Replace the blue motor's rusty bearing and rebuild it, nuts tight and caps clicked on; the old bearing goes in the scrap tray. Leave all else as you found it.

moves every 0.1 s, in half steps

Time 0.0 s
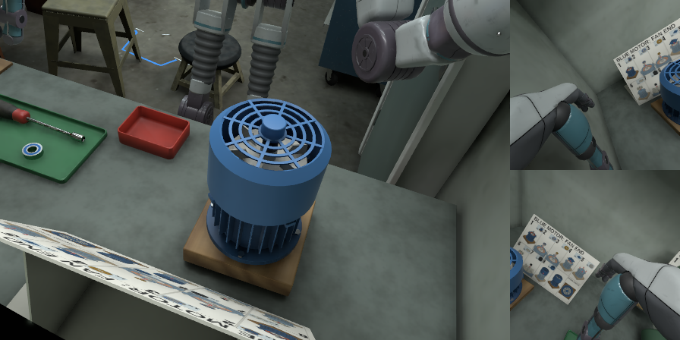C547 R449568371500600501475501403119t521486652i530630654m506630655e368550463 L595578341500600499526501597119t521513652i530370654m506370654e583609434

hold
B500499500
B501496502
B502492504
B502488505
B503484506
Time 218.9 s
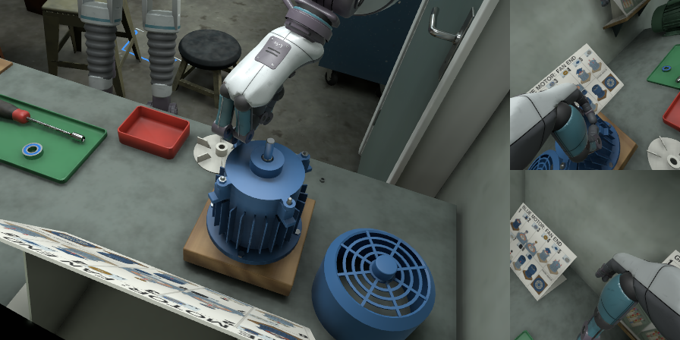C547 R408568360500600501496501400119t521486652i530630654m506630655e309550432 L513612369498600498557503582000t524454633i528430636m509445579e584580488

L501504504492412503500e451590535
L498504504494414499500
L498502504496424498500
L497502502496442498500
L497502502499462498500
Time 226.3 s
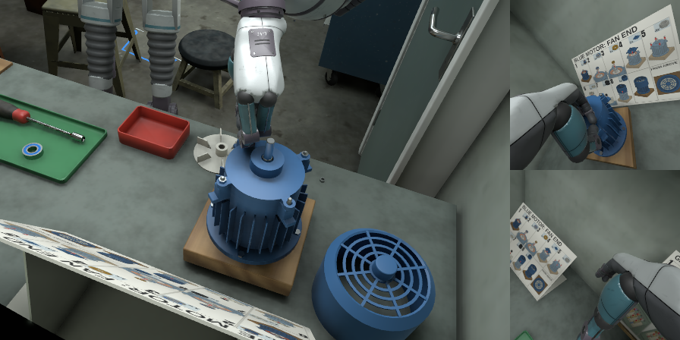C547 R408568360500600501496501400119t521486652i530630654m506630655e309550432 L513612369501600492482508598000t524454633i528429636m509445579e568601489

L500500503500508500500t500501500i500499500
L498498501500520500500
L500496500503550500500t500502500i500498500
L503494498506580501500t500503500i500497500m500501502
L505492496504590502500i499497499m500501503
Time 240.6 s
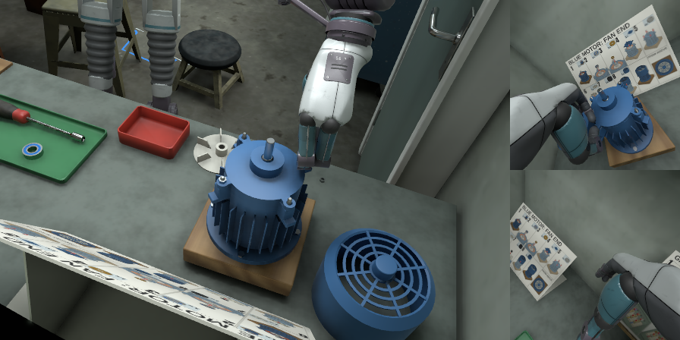C547 R408568360500600501496501400119t521486652i530630654m506630655e309550432 L536613361500600495517505598002t524458633i527425635m509446593e598541488

hold
hold
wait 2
L500502500
hold
hold
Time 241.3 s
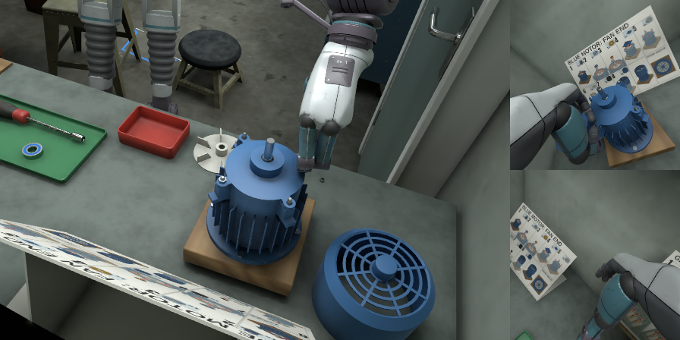C547 R408568360500600501496501400119t521486652i530630654m506630655e309550432 L536614361499600495517505598002t524458633i527425635m509446593e598541488

hold
L498500504t500497500i500504500
L497500507t500495500i500505500
Li500505500
Lt500496500i500501500
L500502500t500497500i500500499
Lt500497498i501506497
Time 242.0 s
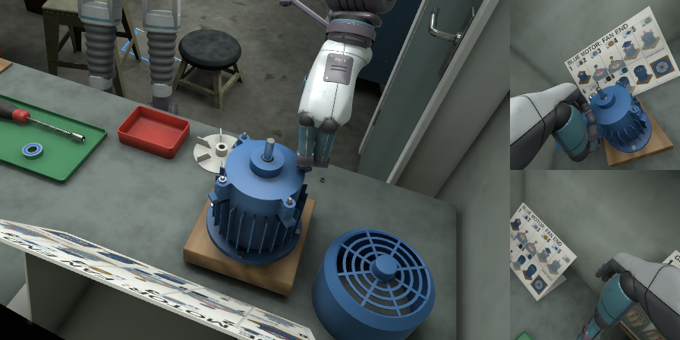C547 R408568360500600501496501400119t521486652i530630654m506630655e309550432 L536613362499600495517505598000t524453634i527428636m509446593e598541488

L500502500500494500500t502487492i503515492m500500497
L500502500500484500500t503478486i505524485m500501496
L500502500504458499500t504475483i506525483
L498502501507432500500i505526483m500500496
L498500501506422501500m500500496
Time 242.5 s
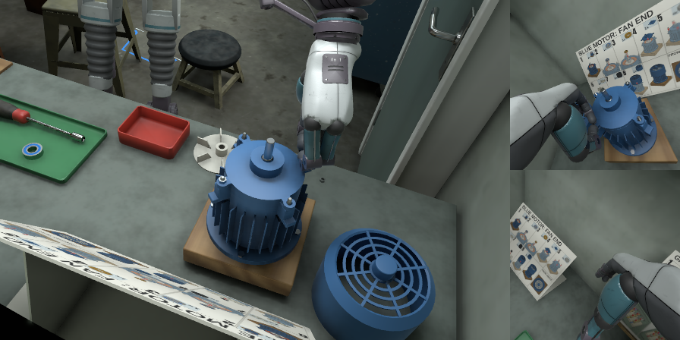C547 R408568360500600501496501400119t521486652i530630654m506630655e309550432 L536613362500600497488502599000t523453633i527429636m509446588e596545485

L500500500506422501500m500500496
L498502501506422501500t505474483i505525483m500500496
L498502501507422503500
L498502501507424503500m500500496
L498502501507424503500e456540436
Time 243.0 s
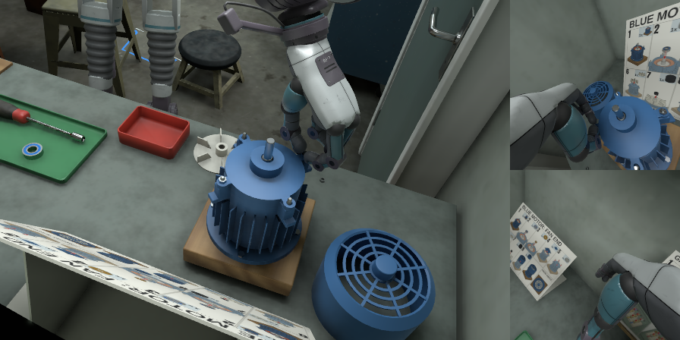C547 R408568360500600501496501400119t521486652i530630654m506630655e309550432 L536613362496600501425496566000t524454634i527430636m509446582e588557472

L498502501506426501500
L497502502504434502500t505474482m500499498
L497500502503448500500
L497500502503464500500
L496500501502480499500
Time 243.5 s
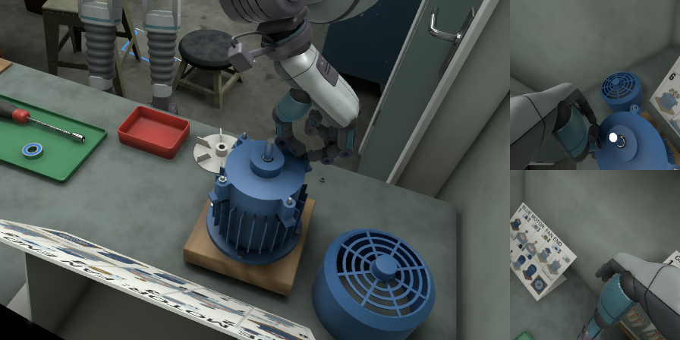C547 R408568360500600501496501400119t521486652i530630654m506630655e309550432 L536613362493600501402493518000t524454634i527430636m509445579e578565460

hold
hold
hold
Lt503486492i503514493
Lt500501500i500501500
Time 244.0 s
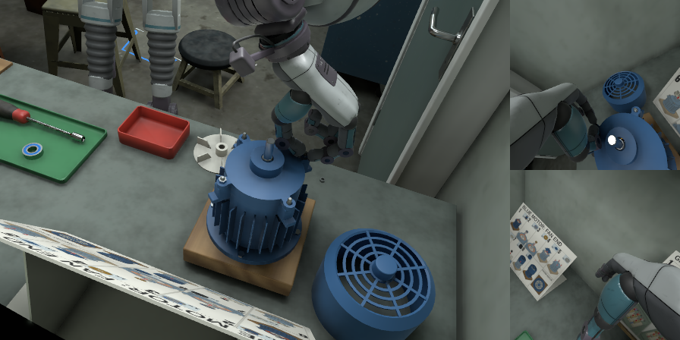C547 R408568360500600501496501400119t521486652i530630654m506630655e309550432 L536613362494600501401494515000t524454634i529430636m509445579e577565459

L497502500i499500500
Li498499500
L497502500t500502500i500498499
Lt500502500i500498500
Lt500505500i500496500
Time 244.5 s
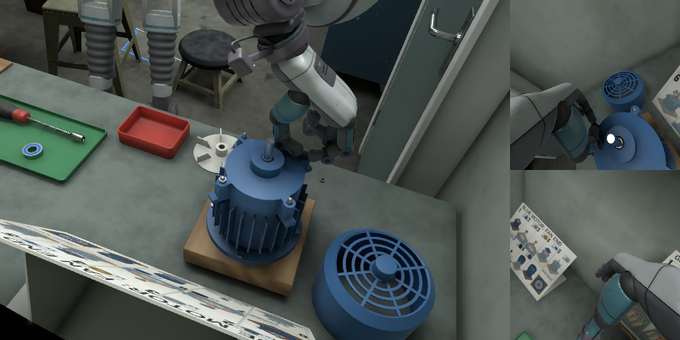C547 R408568360500600501496501400119t521486652i530630654m506630655e309550432 L535613362494600501401493515000t524456634i527427636m509445579e577566459

Lt500504500i499496500
Li499496500
Li500499500m500500503
Lt500499500i500501500m500500507
Li500502500m500502509
